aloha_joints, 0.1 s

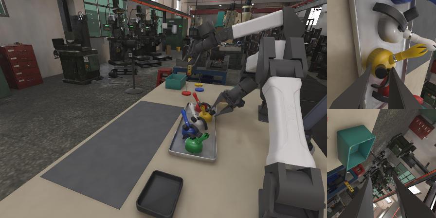R joints 1 -5 113 12 115 50, 506 -334 202, 79 -41 -45, 61 59 53, 36. L joints 77 50 61 70 133 -13, 277 -89 48, 66 16 -73, 75 -6 66, 33. Camera 178 583 363, 41 -81 -43, -89 -46 1
[1.341, 0.878, 1.059, 1.218, 2.317, -0.223, 0.43, 0.015, -0.086, 1.969, 0.211, 2.003, 0.871, 0.48]

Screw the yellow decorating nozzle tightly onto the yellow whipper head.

[1.354, 0.878, 1.001, 1.290, 2.317, -0.196, 0.43, 0.015, -0.086, 1.968, 0.211, 2.003, 0.871, 0.48]
